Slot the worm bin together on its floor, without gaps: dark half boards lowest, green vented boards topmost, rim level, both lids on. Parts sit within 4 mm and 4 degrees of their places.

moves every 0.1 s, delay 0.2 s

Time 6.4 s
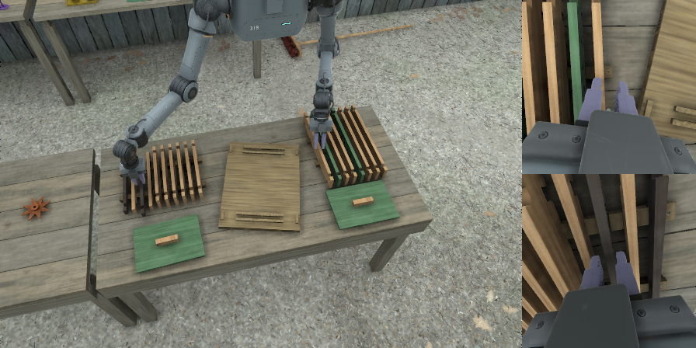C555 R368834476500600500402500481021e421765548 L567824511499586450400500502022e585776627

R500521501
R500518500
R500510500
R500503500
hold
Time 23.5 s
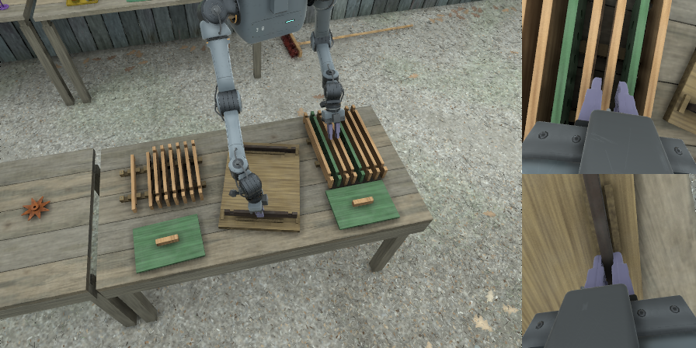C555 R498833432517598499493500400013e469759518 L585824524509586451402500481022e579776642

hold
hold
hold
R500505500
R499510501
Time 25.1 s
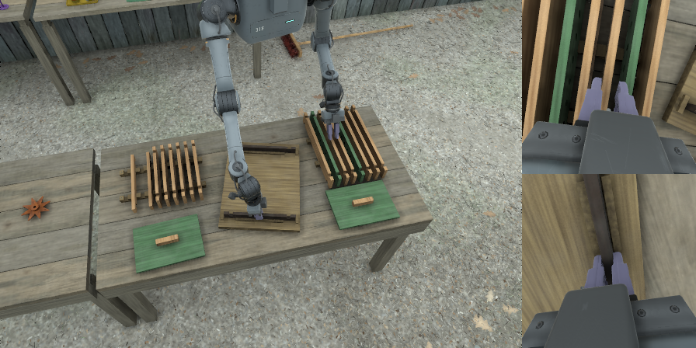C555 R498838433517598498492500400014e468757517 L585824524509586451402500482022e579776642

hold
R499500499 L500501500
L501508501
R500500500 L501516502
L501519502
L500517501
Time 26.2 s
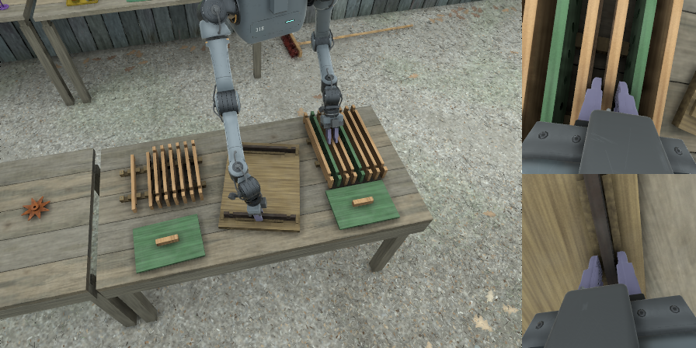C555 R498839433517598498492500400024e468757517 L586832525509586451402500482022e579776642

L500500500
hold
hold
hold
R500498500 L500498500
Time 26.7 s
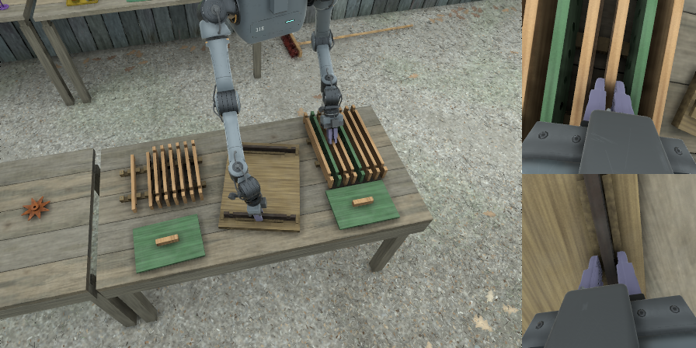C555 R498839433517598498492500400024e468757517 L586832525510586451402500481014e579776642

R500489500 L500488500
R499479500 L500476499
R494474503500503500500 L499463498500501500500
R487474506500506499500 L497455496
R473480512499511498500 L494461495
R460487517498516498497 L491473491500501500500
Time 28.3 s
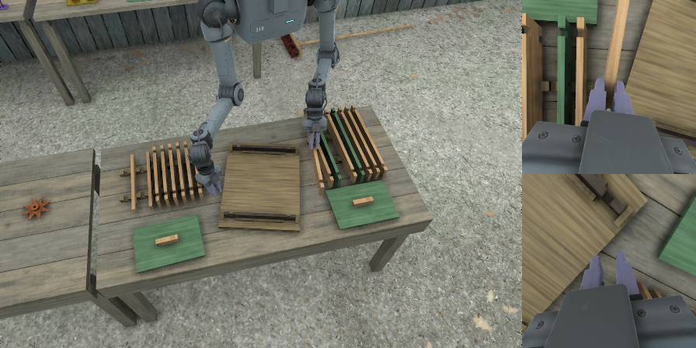C555 R448823455519596478429498429021e471775550 L554811496502587450400500497014e580778606

R456503517499517498500 L463506464500505500500
R459506516498516498500 L465509468500505500500
R468507514499513498500 L475513478499504500500
R478505509499509499500 L486514488499503501500
R489503505500505500500 L496509495
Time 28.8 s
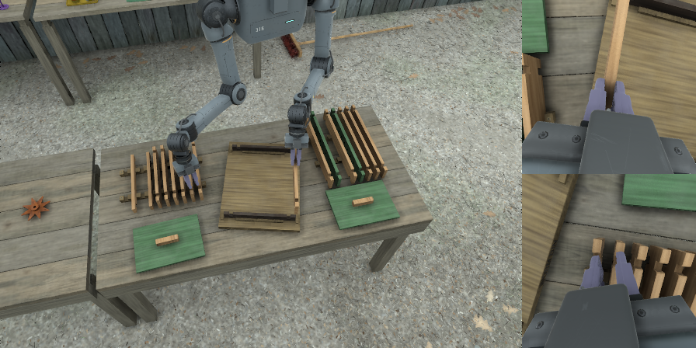C555 R425824465514594470410499456021e472775552 L533814477497587450400500506014e570773587

L499503499
R500500499500500500500
hold
hold
hold
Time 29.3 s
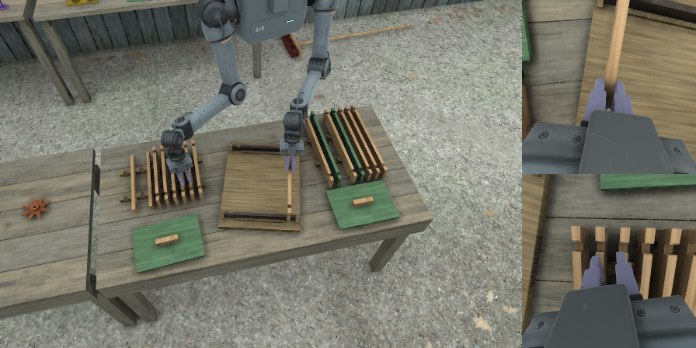C555 R420825467513594468408500462021e472776552 L531818475496586450400500508014e569772586

hold
hold
R499500500
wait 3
L500506499500500499500
L500512499
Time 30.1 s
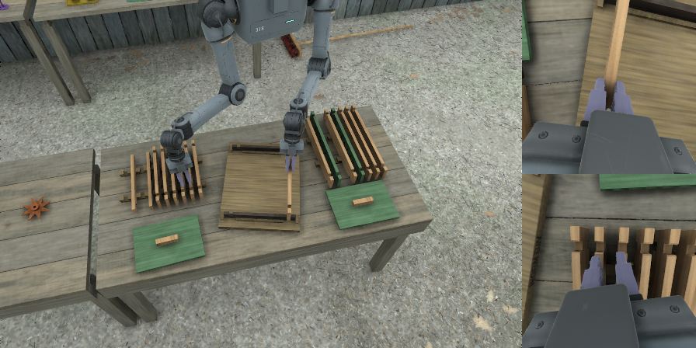C555 R420825467513594468408500461021e472776552 L531818475496586450400500508014e569772586

L500513499
L501512500
L501512500
L500512500
L500511500
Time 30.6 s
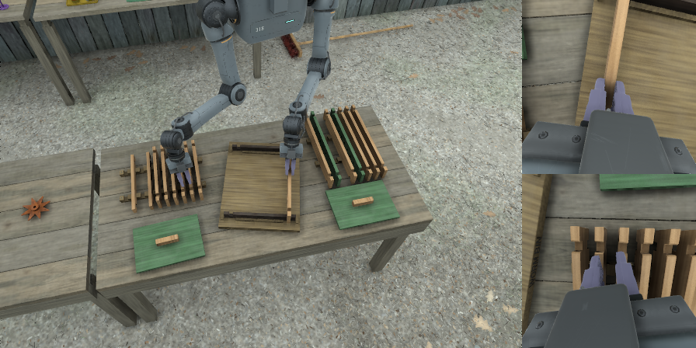C555 R420825467513594468408500461021e472776552 L531825475496586450400500508014e569772586

L500510500
L500506500
hold
L500502501501500500500
hold
L500502501501500500510
hold
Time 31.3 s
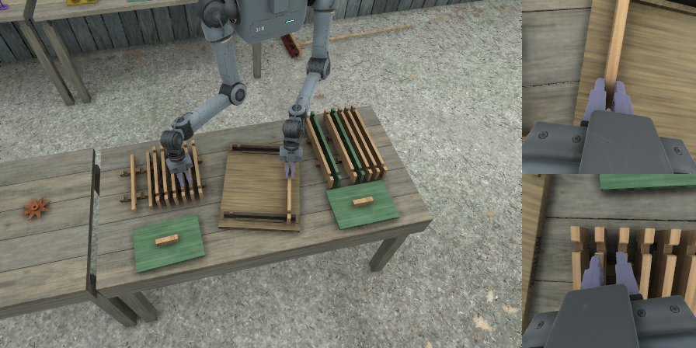C555 R420825467513594468408500461021e472776552 L531829475496586450400500508014e568772586

hold
hold
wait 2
L500498499
L500489499
L500480500
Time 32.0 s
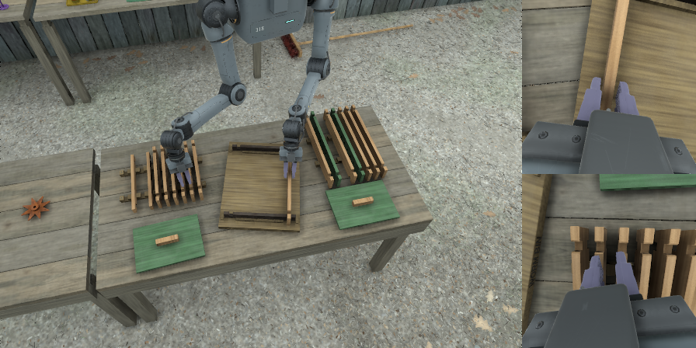C555 R420825467513594468408500461021e472776552 L531829475496587450400500508024e568772586

L502475503500499500500
L506475508500498500500
L516481520500497500500
L525488532500495500500
L530495540500493500500
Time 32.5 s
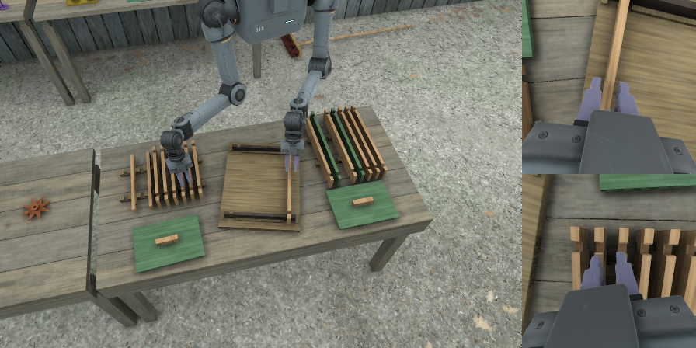C555 R420825466513594468408500461021e472776552 L534817479497586450400500505024e572774590

L532499542500493500500
L532501542500493500500
L532503541500493500500
L531505540500493500500
L531507540501493500500
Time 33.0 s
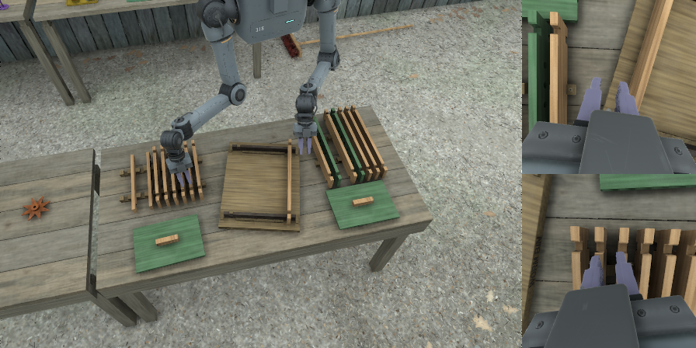C555 R420825467513594468408500461021e472775552 L552816501504586450400500492024e586778611

L529509538501494500500
L526512534500495499500
L518515524500496499500
L511515513500497500500
L505509505
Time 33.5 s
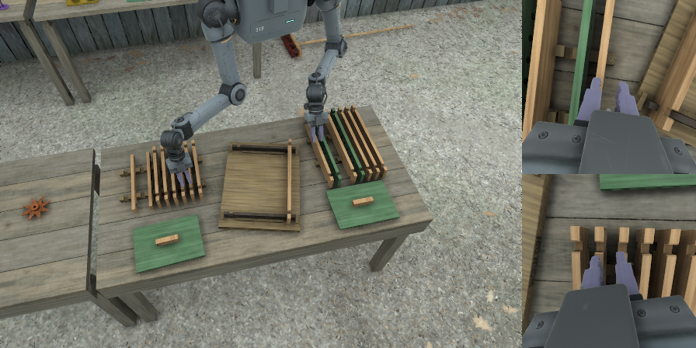C555 R420826467513594468408500461021e472776552 L567821520509587451402500482024e596775630

hold
hold
hold
L499509499e502500498
L499517499
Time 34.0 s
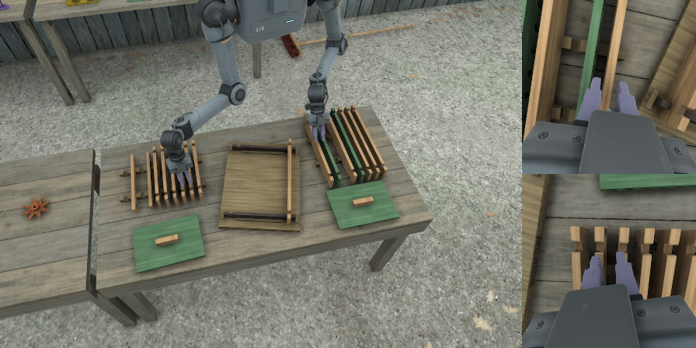C555 R420825467513594468408500461021e472776552 L568824521510587451402500481024e596775632

L500519499
L500516500
L500510501
hold
L500500500
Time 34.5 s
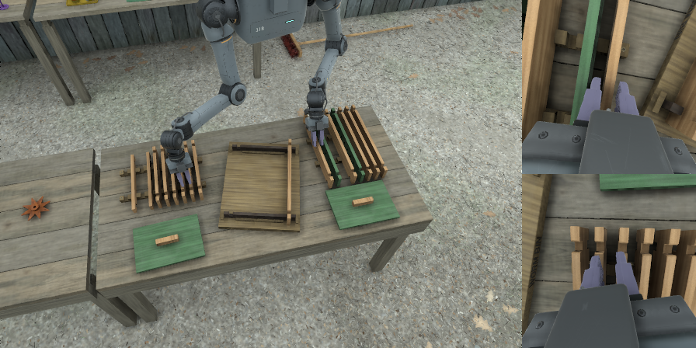C555 R420825467513594468408500461021e472776552 L568832521510587451402500481024e595775632

L500500500500501500476
hold
L500500500500500500500
hold
hold
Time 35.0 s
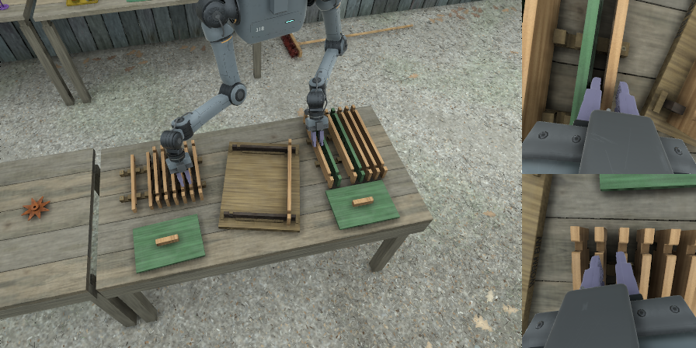C555 R420825467513594468408500461021e472776552 L568832521509587451402500481017e595775632

hold
hold
Le511497496
Le521494491
R501500500 Le523492490
L500498500e521492490
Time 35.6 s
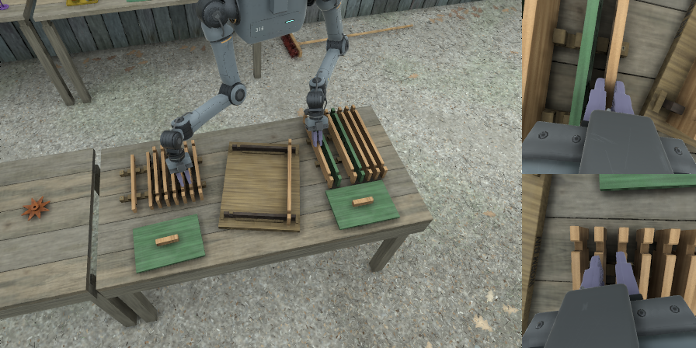C555 R420825467513594468408500461021e472776552 L568832521510587451402500481014e600774630

R503499501 L500490500e514494495
R505497501 L499480499
R504498501 L495473497
L489469492
L478469483
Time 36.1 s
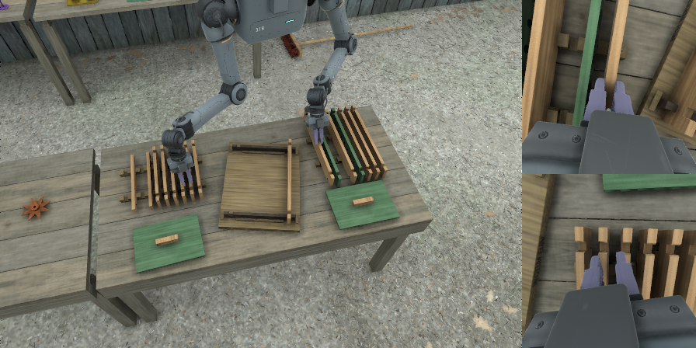C555 R422825467513594468408500461021e473775552 L567825521510587451402500481014e606772627

L469471476500501500500
L464474472
L464478473499502500500
R500500500 L468483477
L474487481
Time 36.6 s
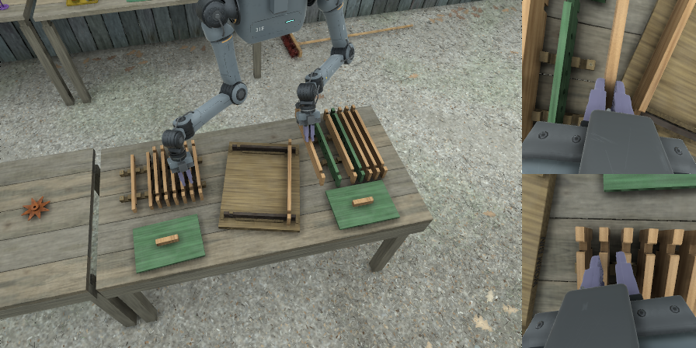C555 R422825467513594468408500461021e473775553 L551810509509587451401500483014e599773609

L474493481500501500500
L472497479
L466499475500501500500
L461499471
L459499470500502501500
